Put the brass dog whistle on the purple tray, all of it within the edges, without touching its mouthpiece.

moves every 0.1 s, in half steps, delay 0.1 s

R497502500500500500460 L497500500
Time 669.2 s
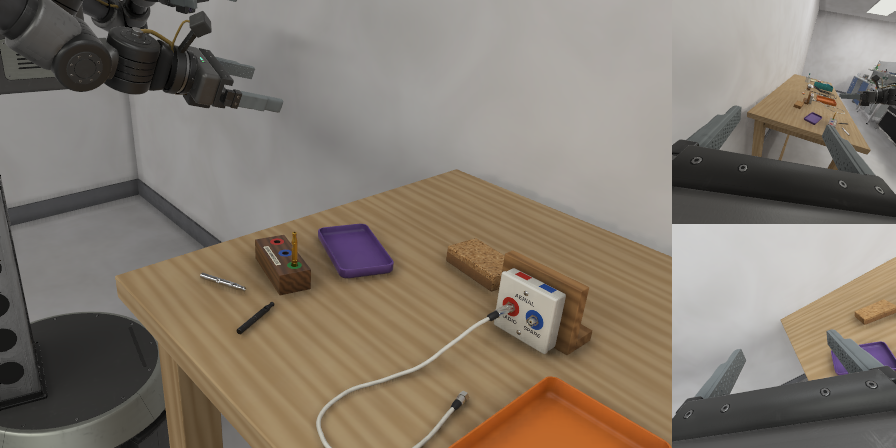C526 R476566510582529549545520413110e379508441 L436551636578507438438503422110e357580725

R495510486498504501460
R494524465495510504460
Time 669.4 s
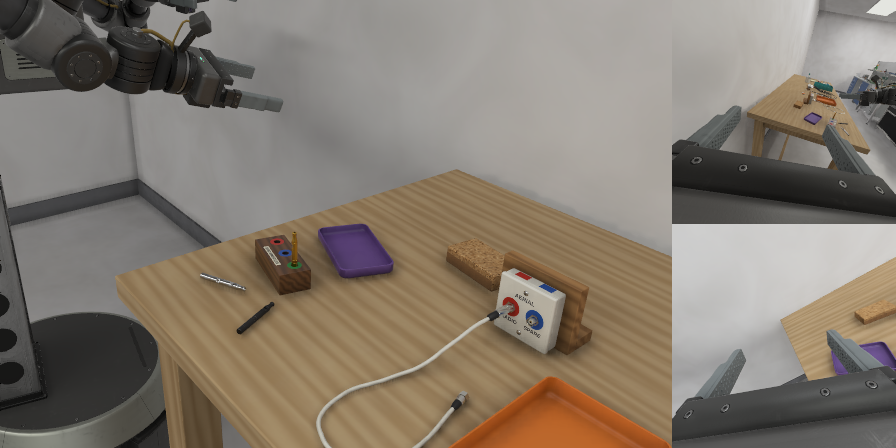C526 R475568509583530547543520412103e379508441 L436551636578507438438503422110e357580725

R493540440492518506500
R491552424489524508460
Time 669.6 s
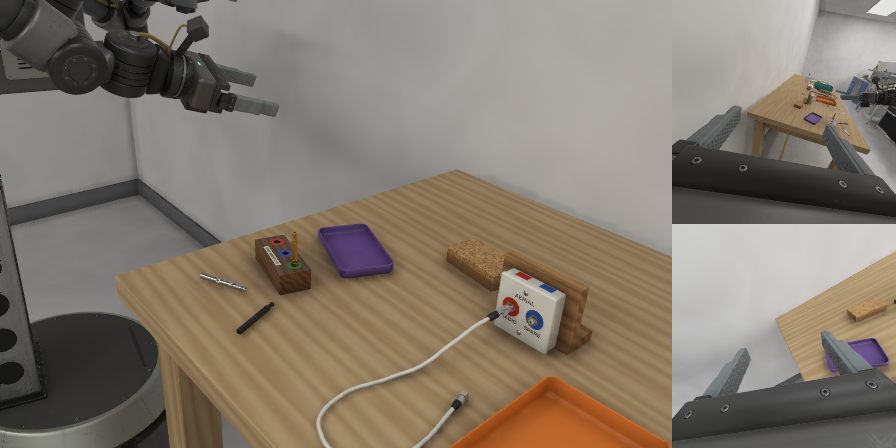C526 R475572502585533540536518409074e377508441 L436551636578507438438503422110e357580726

R493562413487528510460 L498500497
R494568408487530512500
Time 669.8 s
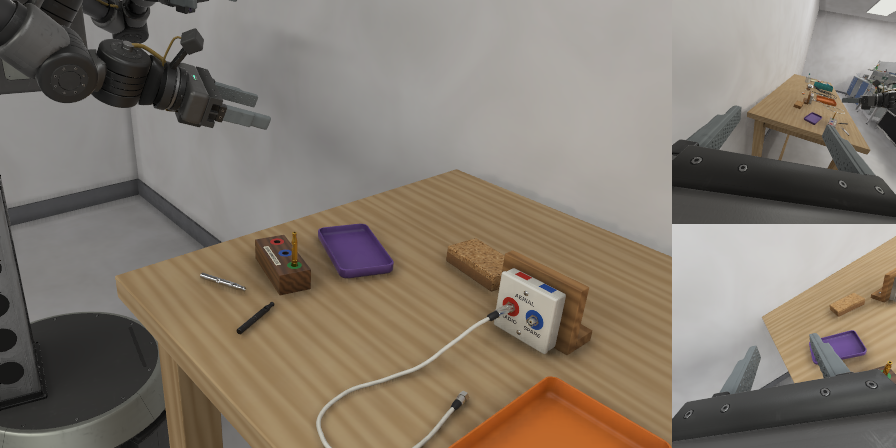C526 R474578493588537530526515405046e376509441 L436551636578507438438503422110e357580725

R495572406487532512500
R498574407486532511500
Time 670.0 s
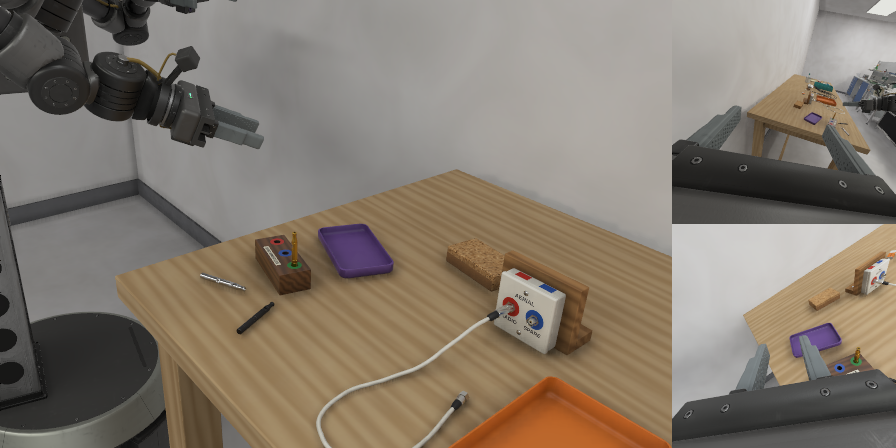C526 R474585484589542518515511402042e376510441 L436551636578507438438503422110e357580725

R501576414486532511500
R507578422487530512500
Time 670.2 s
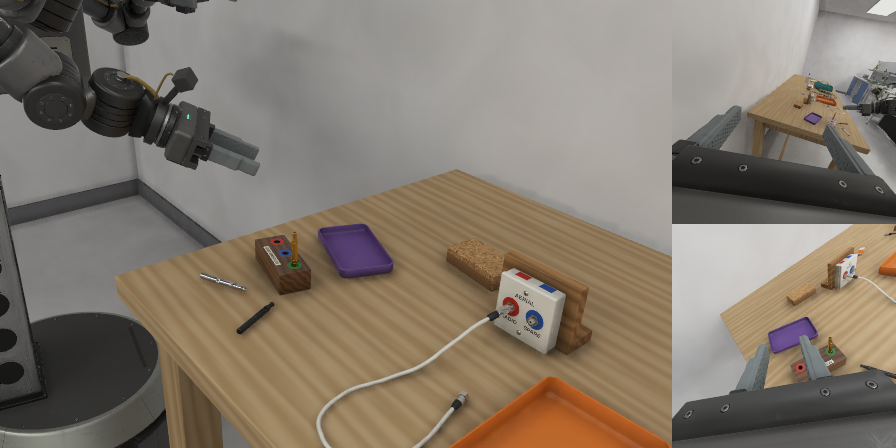C526 R475592475588546507504507400042e378514440 L436551636578507438438503422110e357580725

R514574438488528511500
R517568452489524508500
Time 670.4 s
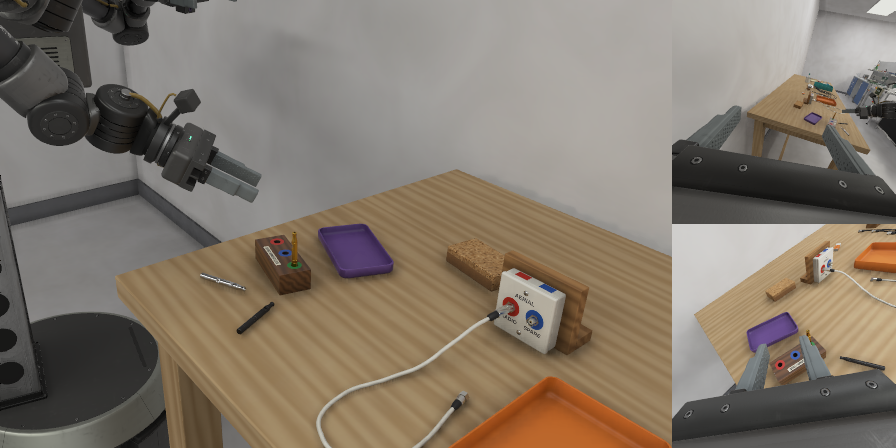C526 R476598470587549499497504400042e383517439 L436551636578507438438503422110e357580725

R517556470492516506500
R517546482497508502500
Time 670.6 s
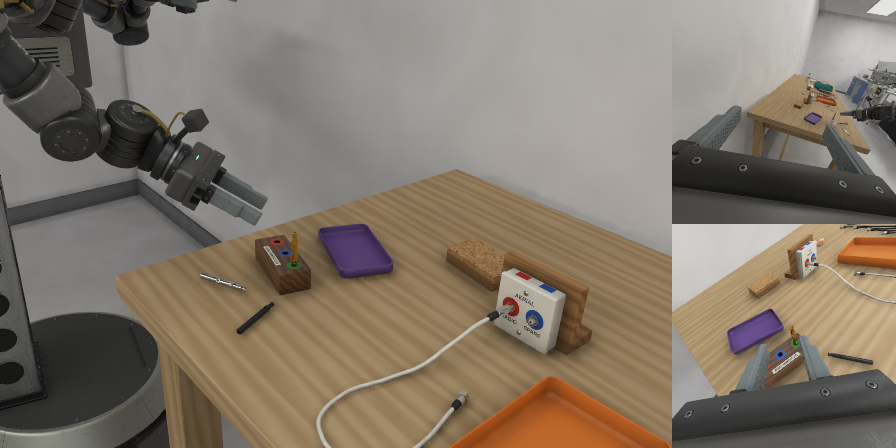C526 R478604467586551492491501400042e388521438 L436551636578507438438503422110e357580725

R513530490
R506516498
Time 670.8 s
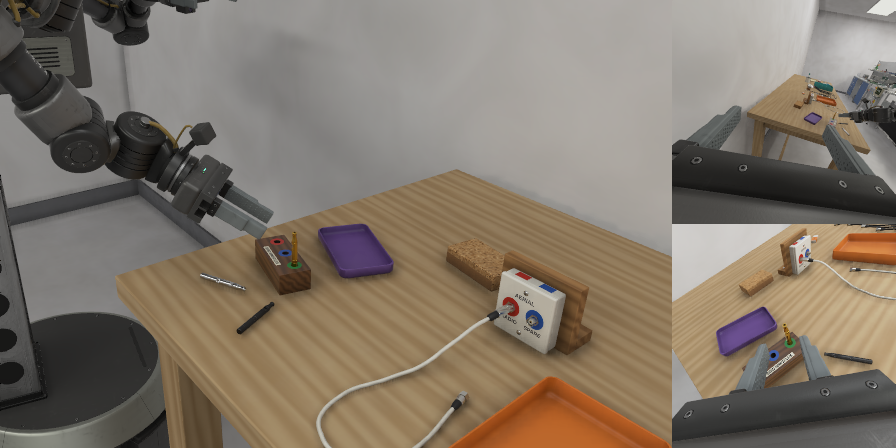C526 R480607466586551491489500401042e392523438 L436551636578507438438503422110e357580725

hold
hold
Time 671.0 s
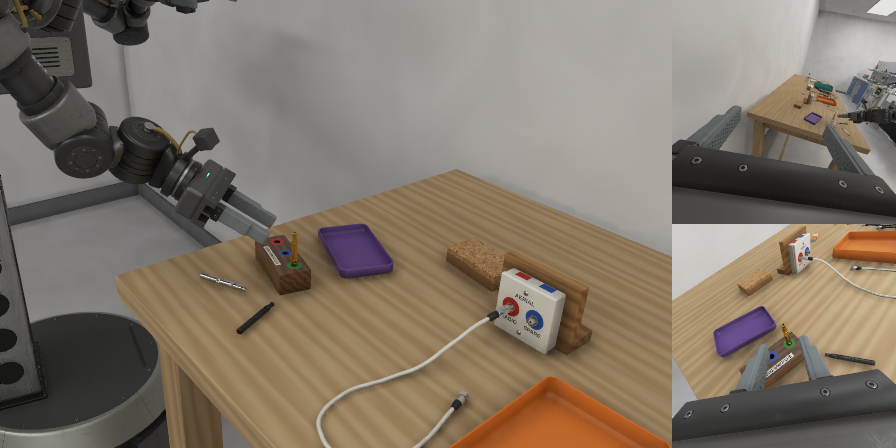C526 R480608466586551491489500401042e392524438 L436551636578507438438503422110e357580725

hold
hold
hold
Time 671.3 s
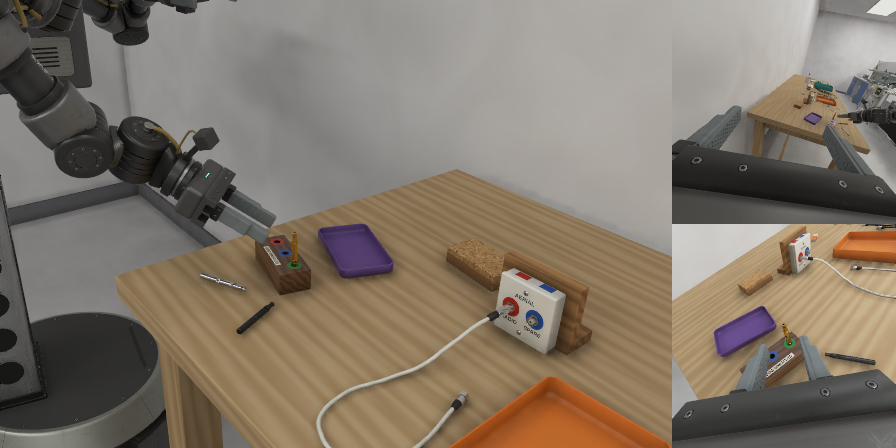C526 R480608466586551491489500401042e392524438 L436551636578507438438503422110e357580725

R494504499
hold
hold
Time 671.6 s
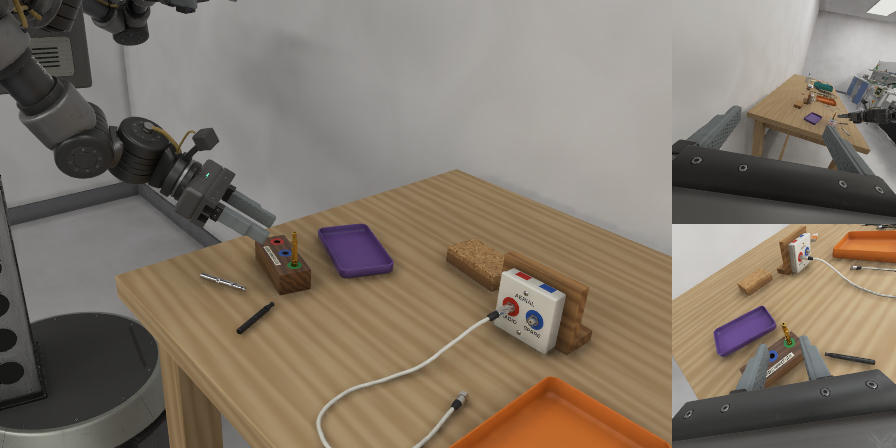C526 R480608466586551491489500401042e392524438 L436551636578507438438503422110e357580725

R499506498
R508520497
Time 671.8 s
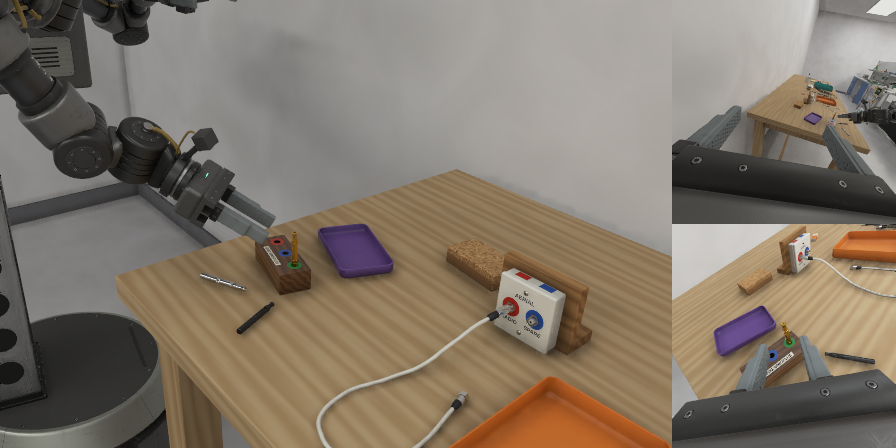C526 R480608466586551491489500401042e392524438 L436551636578507438438503422110e357580725

R518536494
R528544491498500501500
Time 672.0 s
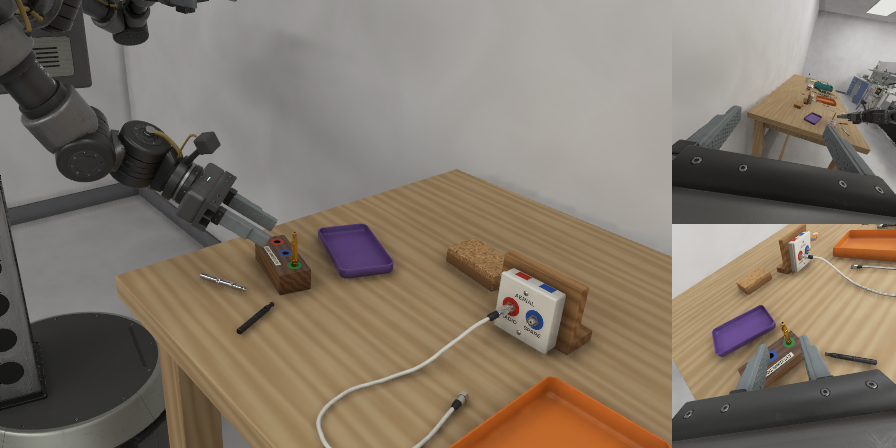C526 R482611465586551491489500401042e395526439 L436551636578507438438503422110e357580725

R534542492
R528532494
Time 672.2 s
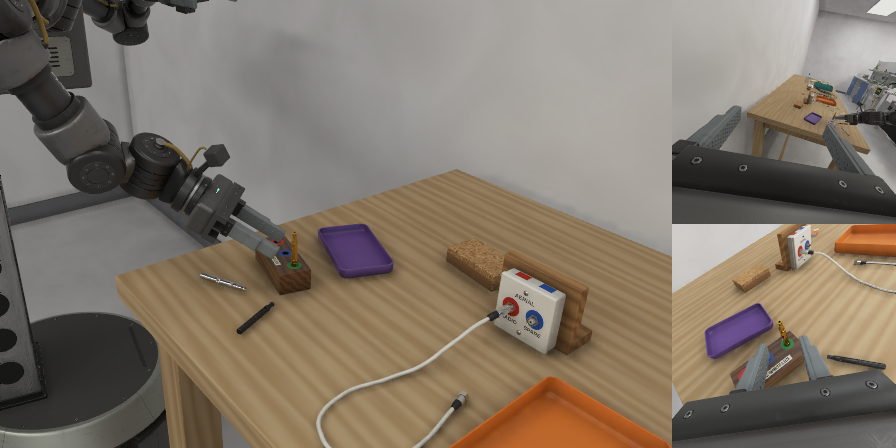C526 R486615465585551491490500401042e400529439 L436551636578507438438503422110e357580725

R520522497
R510512497
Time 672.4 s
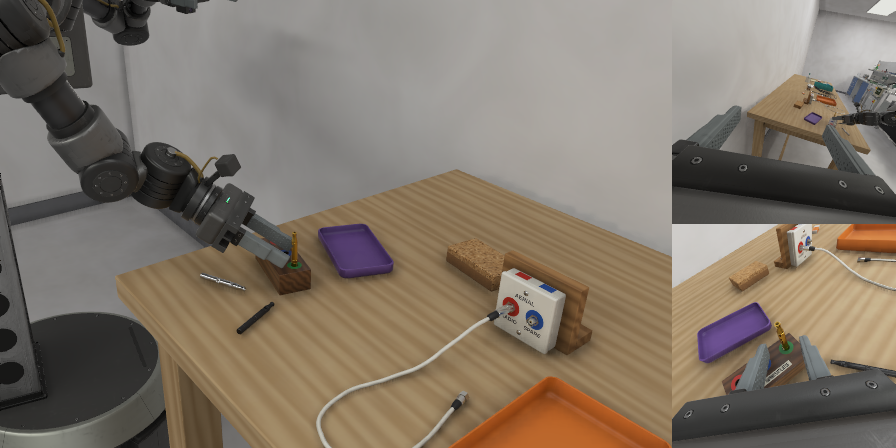C526 R488617464585551491489500401042e403530440 L436551636578507438438503422110e357580725

hold
hold
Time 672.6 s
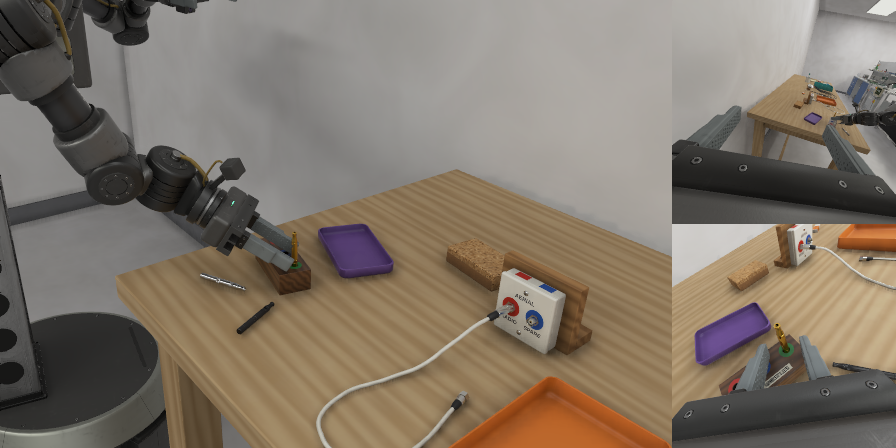C526 R489618464585551491489500401042e404530440 L436551636578507438438503422110e357580725

hold
R497502500500500500460
R497502500500500500460
R497502500500500500460
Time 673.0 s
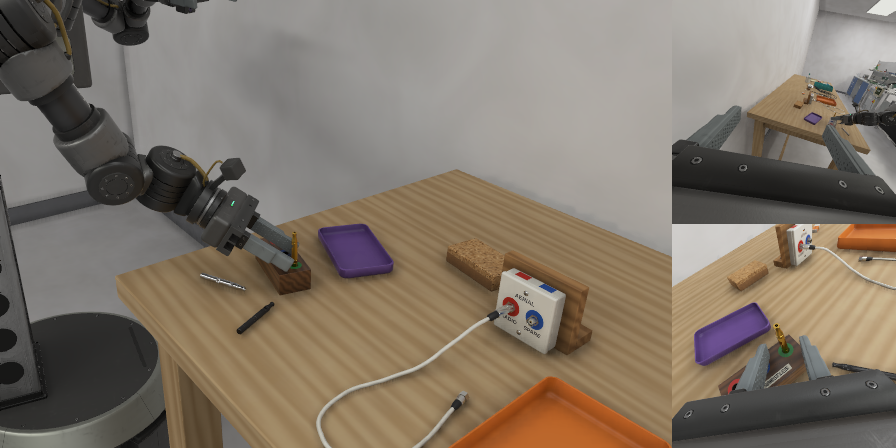C526 R489618464585551491489500401033e404530440 L436551636578507438438503422110e357580725

hold
hold
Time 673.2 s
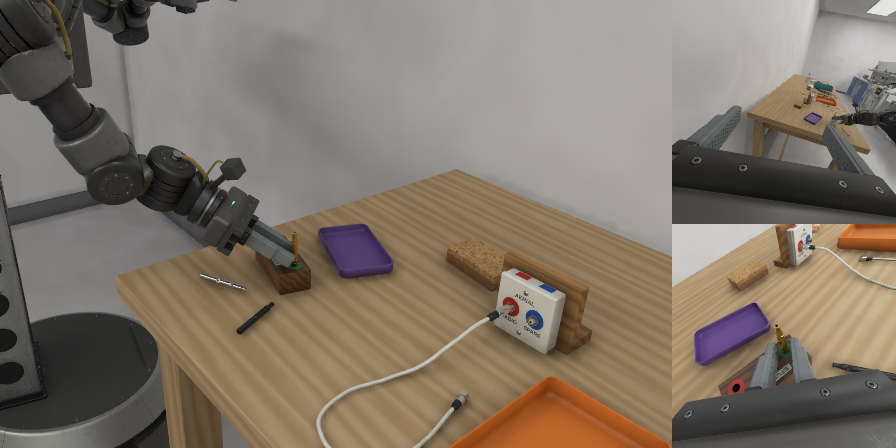C526 R489618464585551491489500401008e404530440 L436551636578507438438503422110e357580725

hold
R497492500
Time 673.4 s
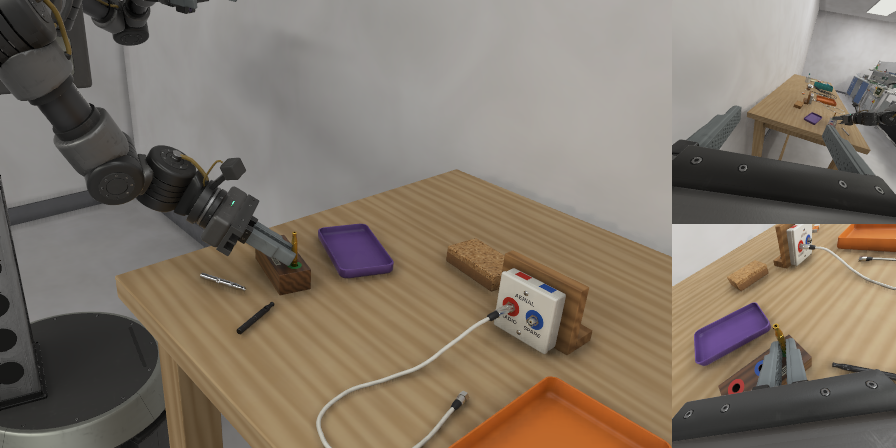C526 R489618464585552491489500401008e404530440 L436551636578507438438503422110e357580725

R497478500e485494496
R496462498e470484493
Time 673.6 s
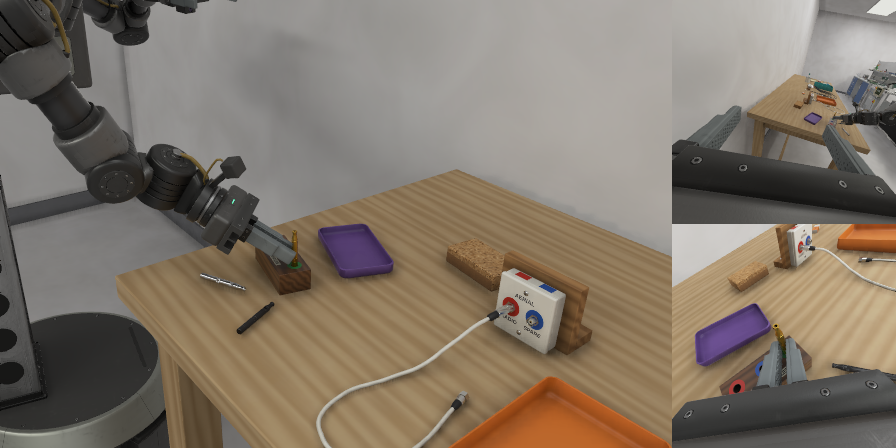C526 R489616464585552490489499401008e402529439 L436551636578507438438503422110e357580725

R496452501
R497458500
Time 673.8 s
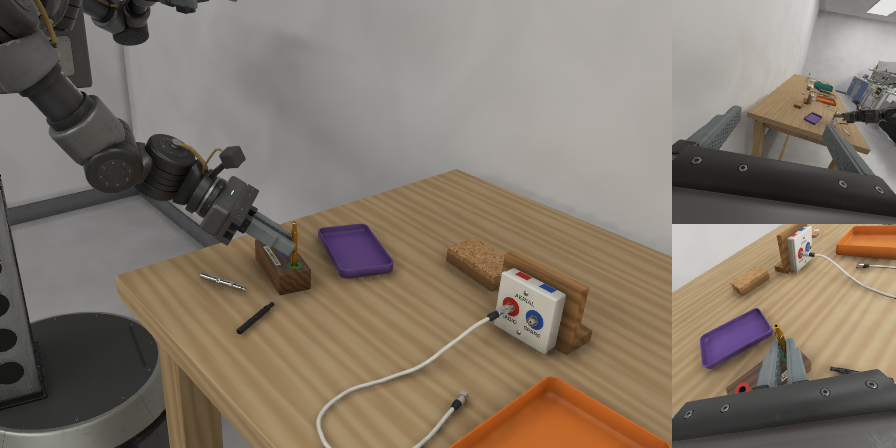C526 R489611464585551490489499401009e397527439 L436551636578507438438503422110e357580725

R497478500
hold
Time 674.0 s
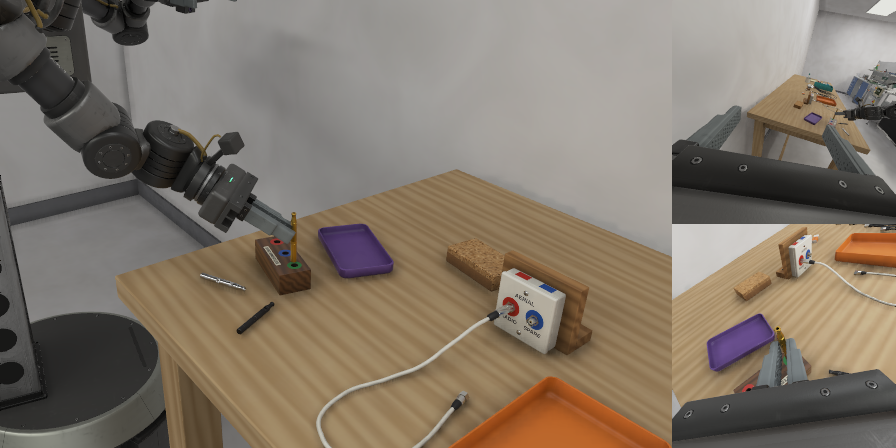C526 R489608464585552491489499401008e395525439 L436551636578507438438503422110e357580725

hold
hold
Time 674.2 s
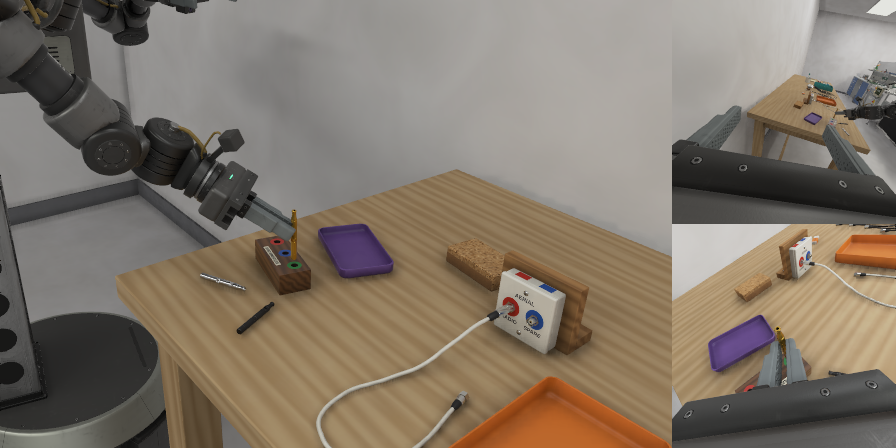C526 R489608464585552491489500401008e395525439 L436551636578507438438503422110e357580725

R502496506491490504500
R507490512483482510500
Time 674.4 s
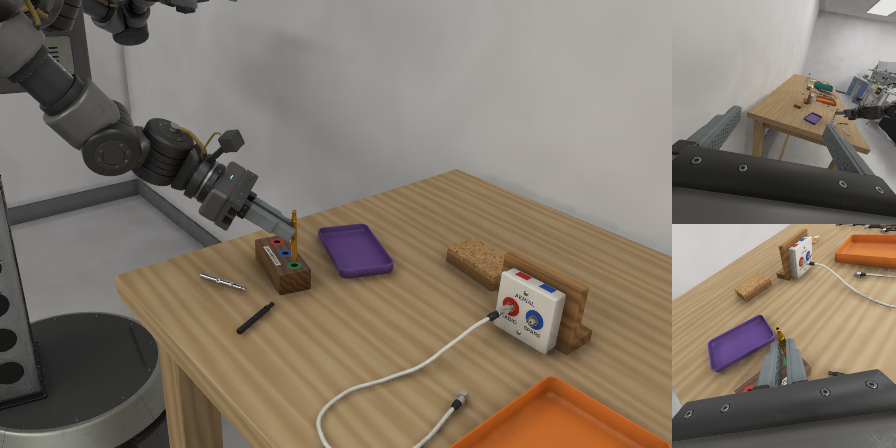C526 R489607465585553492494495400008e395524439 L436551636578507438438503422110e357580725

R509490516478476514500
R511492514476474515500
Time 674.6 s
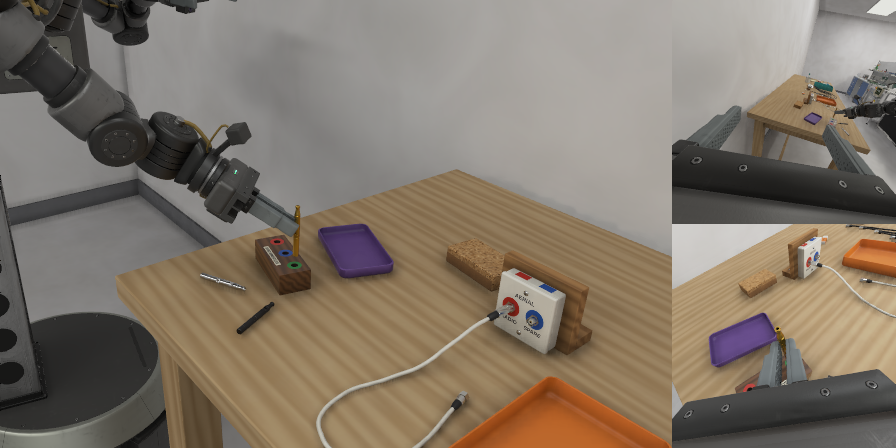C526 R491606467582557495503487401008e395522439 L436551636578507438438503422110e357580725

R512496516476474515500
R512498516476474515500
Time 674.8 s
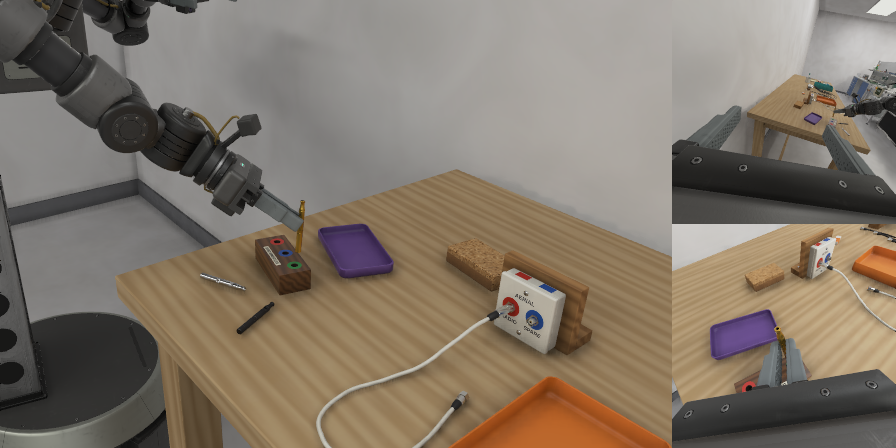C526 R492605468580560497510481402008e396520439 L436551636578507438438503422110e357580725

R512498519475474516500
R512500516475474516500
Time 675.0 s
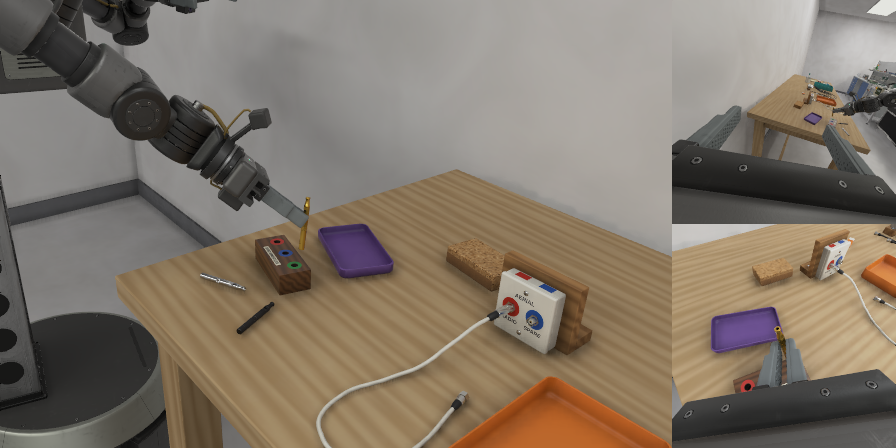C526 R494605470576565499523472407008e397519440 L436551636578507438438503422110e357580725

R513500518476474515500
R512502516476474515500
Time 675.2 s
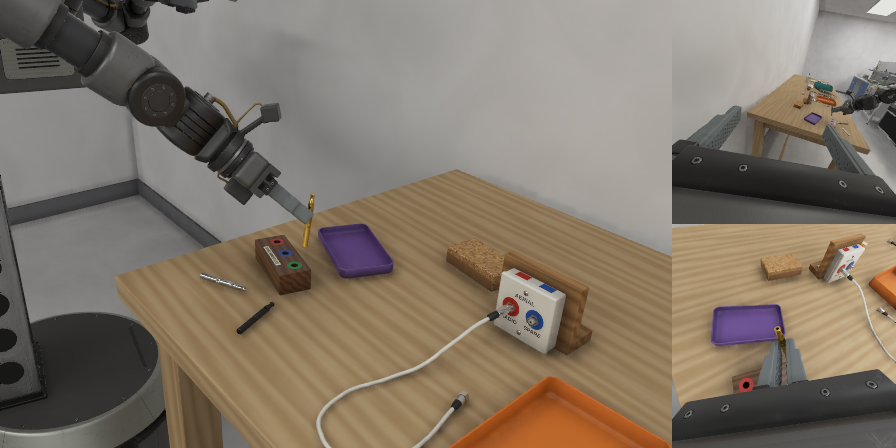C526 R495605472573568500530467411008e400518440 L436551636578507438438503422110e357580725

R512502516475474513500
R512504516474472515500
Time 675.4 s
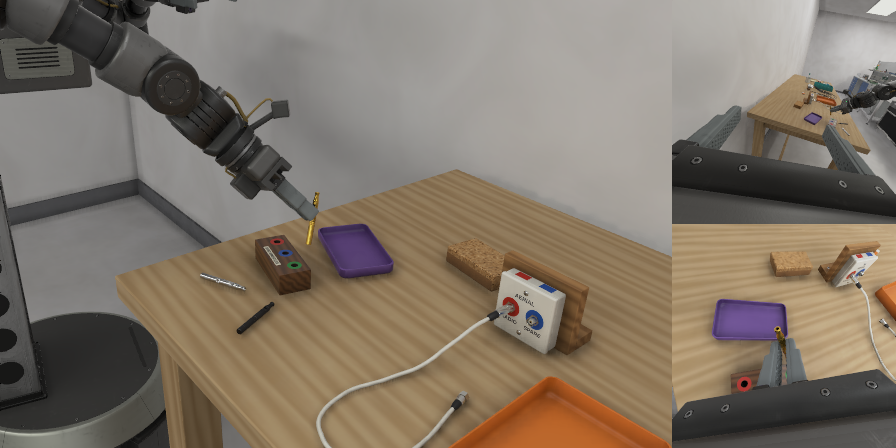C526 R497605474569572500543460419008e402518441 L436551636578507438438503422110e357580725

R512504516475474516500
R512506516475474516500
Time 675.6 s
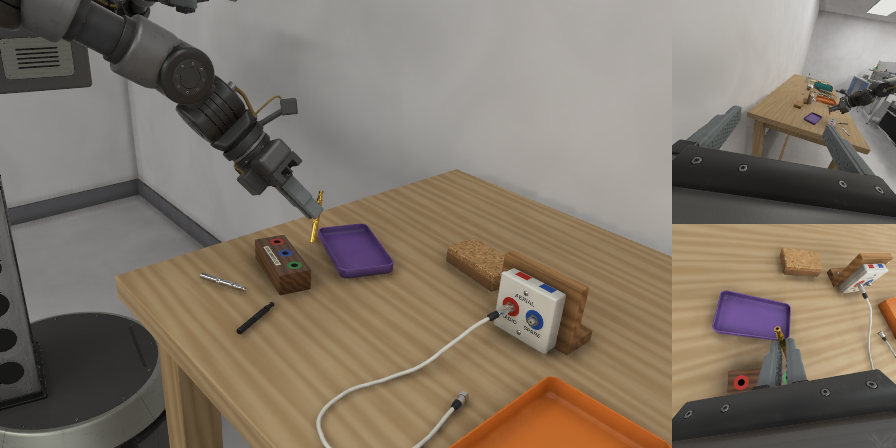C526 R498605476565576500552456427008e406519442 L436551636578507438438503422110e357580725

R514506515476474515500
R514506515476474515500
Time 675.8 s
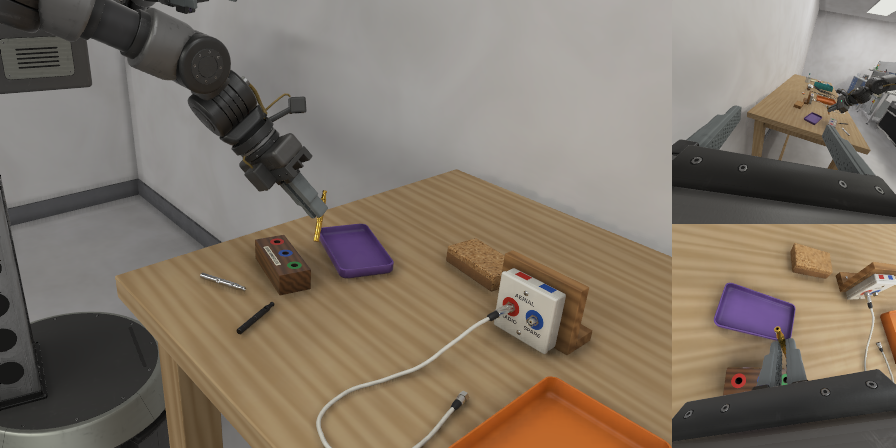C526 R499605477562579500559453434008e409520442 L436551636578507438438503422110e357580725

R511508514476474515500
R511508514474474515500
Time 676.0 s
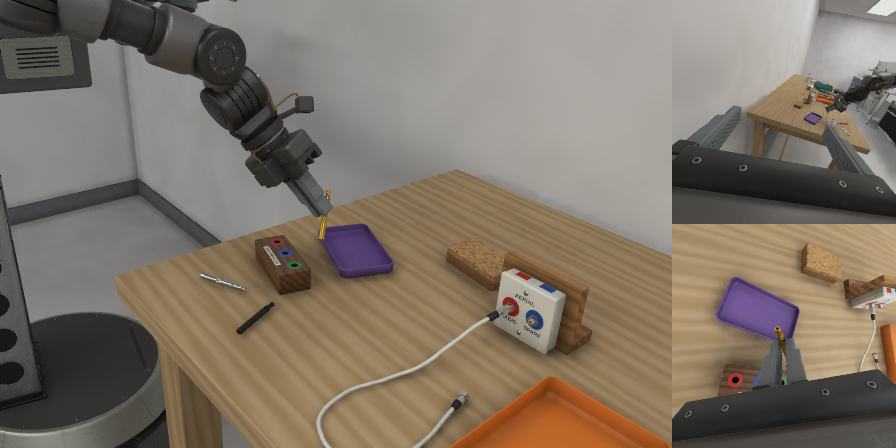C526 R501606479556583498569451447008e413523443 L436551636578507438438503422110e357580725

R512508513474474515500
R514510515475474516500
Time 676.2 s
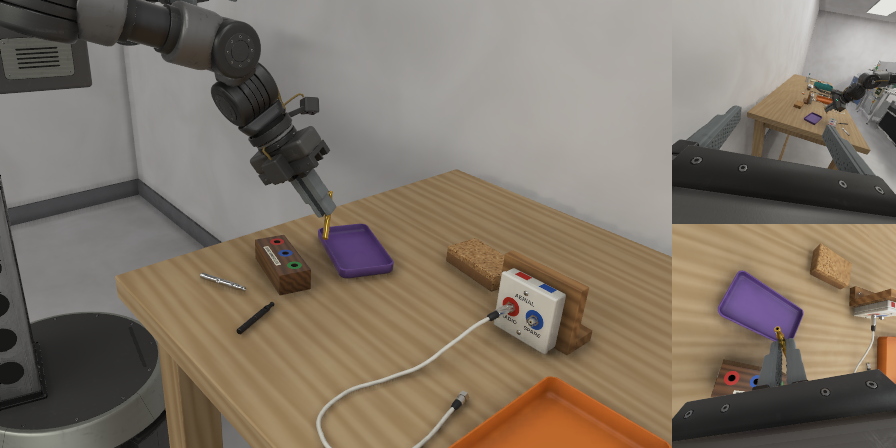C526 R502607480553584496575450456008e418525445 L436551636578507438438503422110e357580725

R512510513476474515500
R512510513475474513500
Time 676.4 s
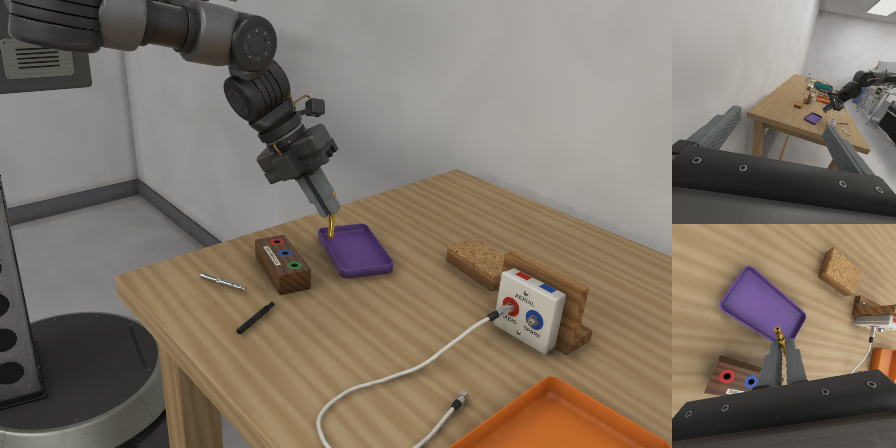C526 R504608482548587493582452470008e422529446 L436551636578507438438503422110e357580725

R511512512475474513500
R511512512475474516500
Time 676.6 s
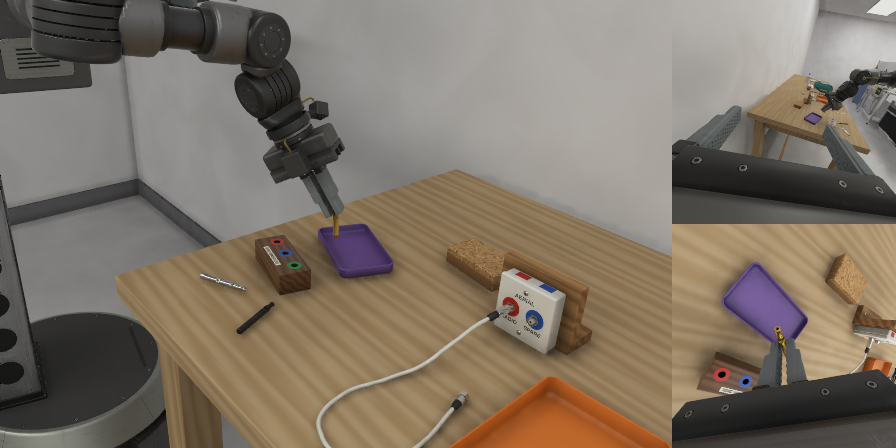C526 R505608483546588490586453479008e427533449 L436551636578507438438503422110e357580725

R511512512475474516500
R511514512474474515500
